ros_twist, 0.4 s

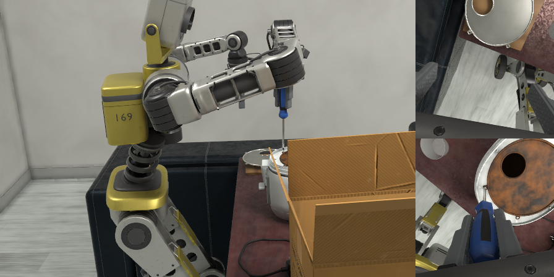R 378 32 324, -2 2 -100, 74 -67 -3, 24. L 287 391 241, 0 0 -100, 0 -100 0, 110. Base. Camera 97 -1621 817, 3 94 -33, 100 -6 -7

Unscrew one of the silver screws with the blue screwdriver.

right_twist: {linear: {x: 0.000, y: 0.001, z: 0.000}, angular: {x: 0.00, y: -0.02, z: 0.07}}
right_gripper: {position: 0.000}
left_twist: {linear: {x: 0.000, y: 0.000, z: 0.000}, angular: {x: 0.00, y: 0.00, z: 0.00}}
left_gripper: {position: 0.110}
cmd_vel: {linear: {x: 0.000, y: 0.000}, angular: {z: 0.000}}
